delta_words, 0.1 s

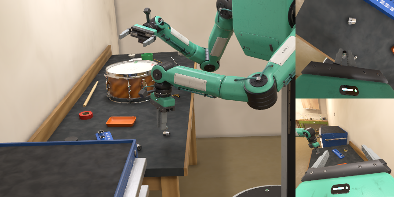R -100 445 2125, -48 11 -87, -86 -25 45, 110. L -4 697 1732, -11 99 1, -44 -5 90, 16. Camera 776, -3 32 95, 100 8 0

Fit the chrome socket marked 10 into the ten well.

R right 0 tipaway 0 L left 22 up 4 near 3 tipnear 3 cw 3 tipleft 9 close 3
